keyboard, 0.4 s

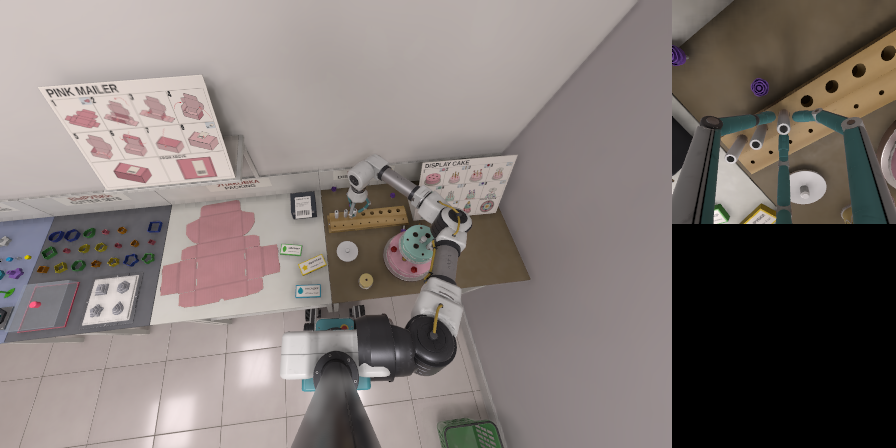R 87 1047 548, 0 100 0, 56 0 -83, 27, tips 0 -20 200, 17 10 199, -18 10 199. Base. Camera 1113, 0 91 42, 100 0 0

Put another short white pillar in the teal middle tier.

> x17 thumb 0 7 0 index -8 -5 0 middle 8 -5 0
